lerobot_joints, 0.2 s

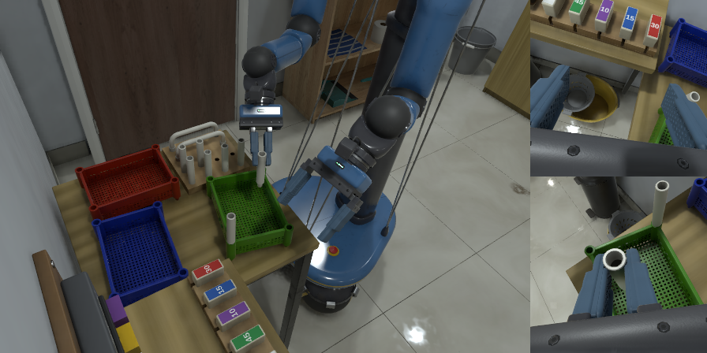R joints -39 10 98 24 -64 149, 463 206 946, 28 71 -65, 93 -37 0, 18. L joints 35 -4 127 17 -76 161, 491 427 1016, 75 17 -64, 22 -97 0, 94. Torso joints 716. Base. Camera 790 786 1582, -35 -60 -72, -89 45 6
{"right_j1.pos": -39.4, "right_j2.pos": 10.1, "right_j3.pos": 97.5, "right_j4.pos": 24.2, "right_j5.pos": -63.6, "right_j6.pos": 149.4, "right_grip.pos": 19, "left_j1.pos": 35.3, "left_j2.pos": -3.7, "left_j3.pos": 127.0, "left_j4.pos": 17.4, "left_j5.pos": -76.1, "left_j6.pos": 160.8, "left_grip.pos": 100, "t1.pos": 716.5, "forward.pos": 0.0, "left.pos": 0.0, "turn_left.pos": 0.0}

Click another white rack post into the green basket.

{"right_j1.pos": -43.3, "right_j2.pos": 14.2, "right_j3.pos": 89.6, "right_j4.pos": 27.6, "right_j5.pos": -61.8, "right_j6.pos": 144.0, "right_grip.pos": 0, "left_j1.pos": 35.3, "left_j2.pos": -3.7, "left_j3.pos": 127.0, "left_j4.pos": 17.5, "left_j5.pos": -76.1, "left_j6.pos": 160.8, "left_grip.pos": 100, "t1.pos": 716.5, "forward.pos": 0.0, "left.pos": 0.0, "turn_left.pos": 0.0}
